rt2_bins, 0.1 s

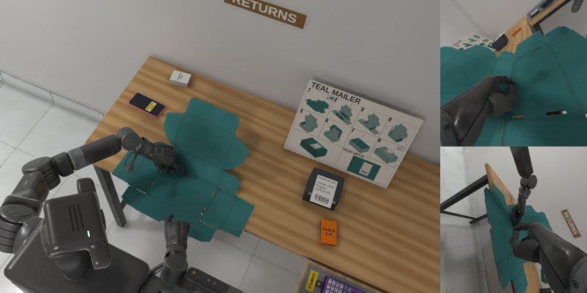R 304 -85 868, 51 -10 -85, 63 72 29, 0, tips 33 78 95, 28 110 121, 5 40 64, -10 38 59, -22 38 55. L 520 87 806, 7 -16 -99, -34 93 -17, 0, tips 32 -78 95, 29 -110 121, 5 -40 64, -10 -38 59, -22 -38 54. Base. Camera -139 -363 2257, 49 19 -85, 43 -90 5

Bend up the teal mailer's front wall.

0 122 129 117 126 127 128 255 128 128 128 128 128 128 128 128 128 128 128 128 128 128 128 121 135 126 130 128 128 255 128 128 128 128 128 128 128 128 128 128 128 128 128 128 128 128 128 128
